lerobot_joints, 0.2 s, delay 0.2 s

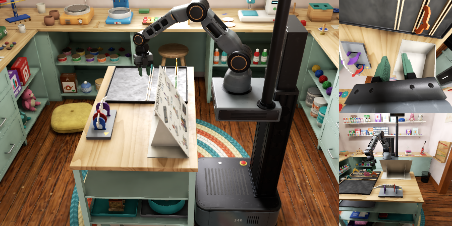R joints 14 38 90 10 59 -129, 539 -82 975, -4 16 -99, -95 -32 -1, 30. Torso joints 536. Base. Camera 363 1639 1879, 2 -83 -56, -100 -2 -1
{"j1.pos": 13.9, "j2.pos": 37.6, "j3.pos": 89.5, "j4.pos": 10.3, "j5.pos": 58.5, "j6.pos": -128.6, "grip.pos": 32, "t1.pos": 535.6, "forward.pos": 0.0, "left.pos": 0.0, "turn_left.pos": 0.0}

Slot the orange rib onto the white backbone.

{"j1.pos": 22.1, "j2.pos": 34.4, "j3.pos": 102.8, "j4.pos": 17.5, "j5.pos": 51.4, "j6.pos": -129.4, "grip.pos": 32, "t1.pos": 535.6, "forward.pos": 0.1, "left.pos": 0.0, "turn_left.pos": 0.0}
